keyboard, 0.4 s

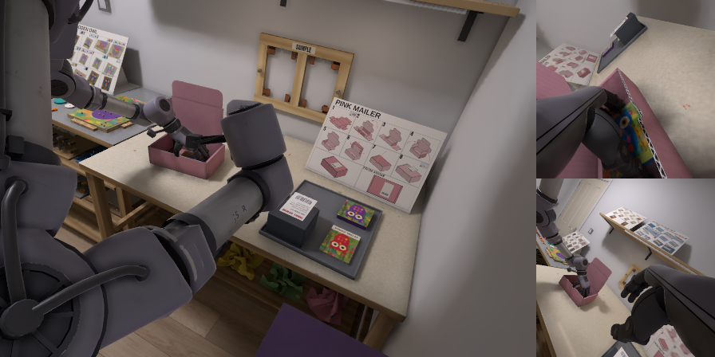R -29 306 565, -5 86 50, -7 -50 86, 47, tips 15 15 124, 23 77 125, 5 78 125, -11 40 66, -27 38 59. L -215 658 1015, 6 99 12, -97 2 25, 96, tips 15 11 123, 25 -100 125, 5 -100 125, -16 -100 122, -38 -94 107. Base. Camera 676, 7 56 82, 99 -12 0

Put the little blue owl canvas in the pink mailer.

L> thumb 0 16 -2 index 0 -10 -1 middle 0 -7 0 ring 0 -5 -1 little 0 -1 0
